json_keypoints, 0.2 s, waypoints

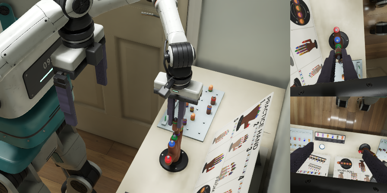R 360 -139 477, 0 0 -100, 0 100 0, 128. L 496 101 211, 0 0 -100, -100 -2 0, 16. Base. Camera 730 -650 1094, -29 65 -70, 92 40 -1
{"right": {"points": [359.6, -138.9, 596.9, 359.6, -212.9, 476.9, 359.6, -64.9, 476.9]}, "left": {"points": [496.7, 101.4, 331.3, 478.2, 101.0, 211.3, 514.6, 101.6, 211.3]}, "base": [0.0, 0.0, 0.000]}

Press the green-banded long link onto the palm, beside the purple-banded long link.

{"right": {"points": [359.9, -138.8, 596.9, 359.9, -212.8, 476.9, 359.9, -64.8, 476.9]}, "left": {"points": [496.3, 100.9, 308.3, 486.4, 101.0, 188.3, 506.4, 101.6, 188.3]}}
